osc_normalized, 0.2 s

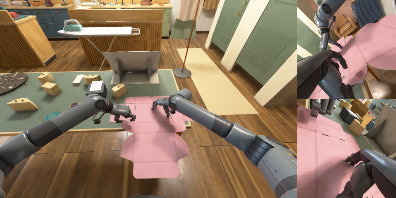R 611 -53 17, 1 3 -100, 59 81 3, 96, tips 17 -11 122, 29 106 123, 6 108 125, -18 107 121. L 509 151 46, 5 -13 -99, -24 96 -14, 27, tips 17 -16 108, 27 -75 109, 6 -44 75, -13 -40 67. Base. Head 3 46. Camera 125 4 627, 70 3 -71, 5 -100 0

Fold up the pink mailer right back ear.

[0.000, 0.000, 0.000, 0.000, 0.000, 0.000, -1.00, 0.000, 0.000, 0.000, 0.000, 0.000, 0.000, 0.000, -0.008, -0.007, 0.000, 0.000, 0.000, 0.001, 0.012, 0.004, -0.017, -0.007, -0.001, 0.79, 0.001, -0.006, -0.007, 0.000, 0.000, 0.000, 0.000, 0.000, 0.000, 0.000, 0.000, 0.000, 0.000, 0.000, 0.001, 0.000, 0.000]
